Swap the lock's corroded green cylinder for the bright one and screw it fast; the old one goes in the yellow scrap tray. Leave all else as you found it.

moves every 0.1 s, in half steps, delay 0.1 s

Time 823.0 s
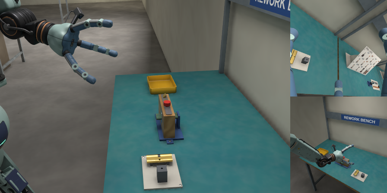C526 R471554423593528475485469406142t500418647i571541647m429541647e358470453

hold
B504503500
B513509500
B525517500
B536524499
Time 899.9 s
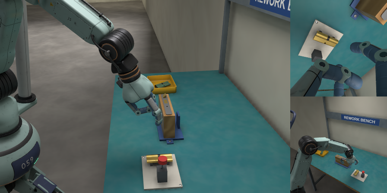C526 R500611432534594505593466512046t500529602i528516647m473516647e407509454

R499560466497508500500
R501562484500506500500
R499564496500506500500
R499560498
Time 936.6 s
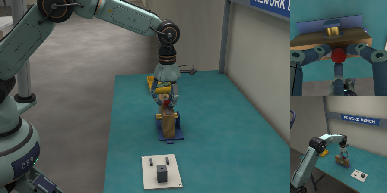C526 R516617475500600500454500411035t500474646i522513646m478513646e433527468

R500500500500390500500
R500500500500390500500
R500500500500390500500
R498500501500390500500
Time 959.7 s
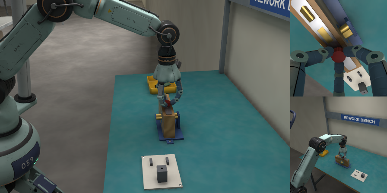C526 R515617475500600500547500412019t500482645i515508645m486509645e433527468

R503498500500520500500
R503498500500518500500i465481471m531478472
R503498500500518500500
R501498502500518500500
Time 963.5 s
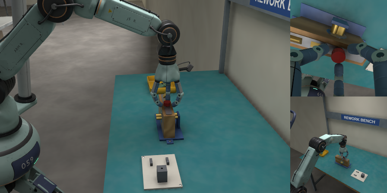C526 R516617475500600500488500401039t500473646i523513646m476514646e433527468

R497468500t500481500i517510500m484509500
R496450501499500496500t500476500i521513500m479511500
R493438500499500488500m484509500
R482426499501500482500
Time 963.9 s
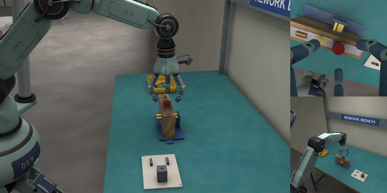C526 R515609475503600500488500401078t500452646i540523647m460523647e431524468

R469418499502500476500
R453420498501500474500
R442430499501500474500
R444442500500500477500
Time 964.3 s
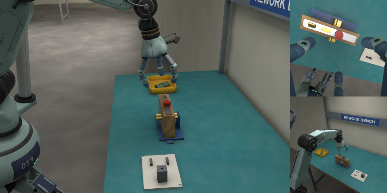C526 R508592475521598500488503401089t500447646i545526646m454526647e414511466

R452454499501500482500
R466468498502500486500
R476478498501500492500
R487488500
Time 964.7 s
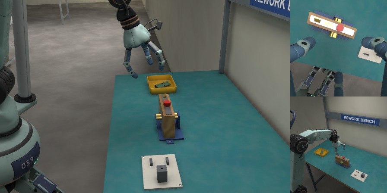C526 R499583475534594501489505401089t500447646i545526646m454526647e395503464

hold
hold
hold
hold
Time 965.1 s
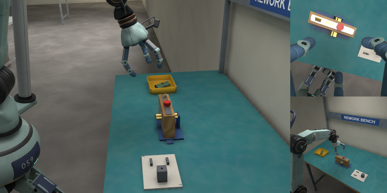C526 R498582475534594501489505401089t500447646i545526646m454526647e392502464

hold
hold
hold
hold
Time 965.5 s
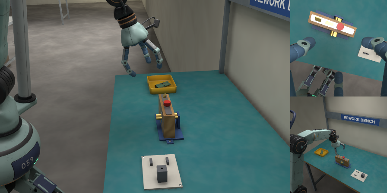C526 R498582475534594501489505401089t500447646i545526646m454526647e392502464

hold
hold
hold
hold
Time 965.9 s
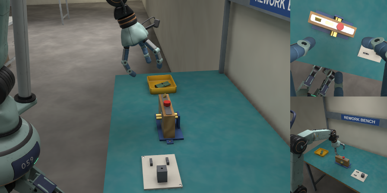C526 R498582475534594501489505401089t500447646i545526646m454526647e392502464

done
